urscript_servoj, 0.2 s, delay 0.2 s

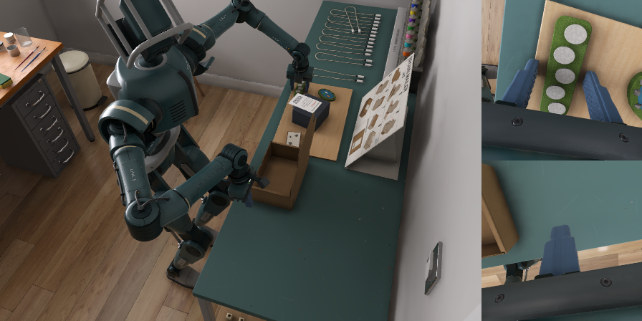R joints 89 56 -92 123 -102 84 -112, 411 -204 152, 18 0 -98, 1 -100 0, 0. L joints 95 80 -123 89 -97 64 -74, 385 542 22, -1 14 -99, 100 6 0, 54. Torso joints 397. Base. Camera 697 -909 1220, -26 61 -75, 94 34 -5
servoj([1.5469, 0.9690, -1.5985, 2.1491, -1.7754, 1.4727, -1.9562]) # right
rq_move(255) # right
servoj([1.6614, 1.3963, -2.1470, 1.5541, -1.6976, 1.1182, -1.2900]) # left
rq_move(130) # left
set_torso([0.397])
set_base([0.000, 0.000, 0.0000])

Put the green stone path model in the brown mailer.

rq_move(254) # right
servoj([1.6612, 1.3964, -2.1463, 1.5561, -1.6986, 1.1192, -1.2878]) # left
rq_move(150) # left
set_base([0.000, 0.000, 0.0002])
